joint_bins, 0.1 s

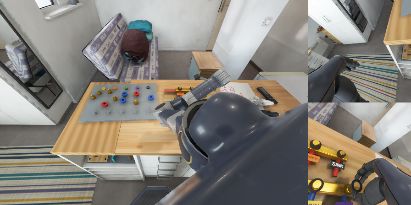R joints 34 51 64 91 -24 -82 -39, 246 -678 1023, 0 0 -100, 42 -91 0, 25, tips 15 26 124, 24 66 125, 6 65 125, -10 43 56, -22 42 51. L joints 89 54 -77 120 50 -81 18, 422 329 1065, 0 0 -100, -100 0 0, 96, tips 15 12 123, 21 -106 124, 4 -106 125, -13 -107 122, -28 -104 102. Torso joints 691. Base. Head -45 48. Camera 89 -56 1551, 47 -47 -74, -71 -71 0

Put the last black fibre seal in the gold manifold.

128 128 128 128 128 128 128 27 128 128 128 128 128 128 128 128 128 128 128 128 128 128 128 128 128 128 128 128 128 128 255 128 128 128 128 128 128 128 128 128 128 128 128 128 128 128 128 128 128 128 128 128
